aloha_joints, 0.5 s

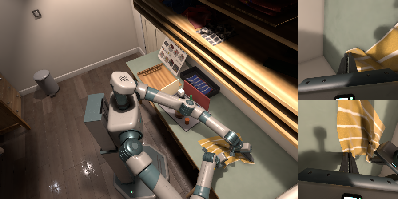R joints 57 51 -73 115 44 -68 -40, 644 -233 18, 51 15 -85, 81 24 53, 4. L joints 70 -15 -83 36 48 -44 -59, 838 -227 20, 58 -34 -74, -64 37 -67, 6. Torso joints 649. Base. Camera 240 -702 1318, -3 66 -75, 99 -8 -11
[1.230, -0.254, -1.445, 0.637, 0.845, -0.761, -1.026, 0.04, 0.988, 0.886, -1.269, 2.012, 0.761, -1.189, -0.705, 0.03, 0.649, 0.000, 0.000, 0.000]

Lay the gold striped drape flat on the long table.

[1.228, -0.260, -1.445, 0.622, 0.848, -0.756, -1.034, 0.06, 0.996, 0.906, -1.282, 2.035, 0.838, -1.244, -0.719, 0.05, 0.648, 0.000, 0.000, 0.000]
